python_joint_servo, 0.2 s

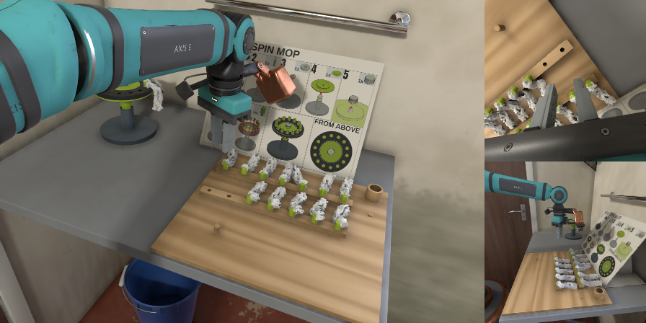R joints 9 4 96 0 80 21, 691 -99 136, 0 0 -100, 50 87 0, 24. Camera 53 -305 545, 80 20 -56, 28 -96 7
arm.servo_j([0.158, 0.071, 1.668, 0.004, 1.401, 0.366])
arm.gripper.move(0.024)

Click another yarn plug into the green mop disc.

arm.servo_j([0.260, 0.025, 1.759, 0.004, 1.358, 0.072])
arm.gripper.move(0.030)
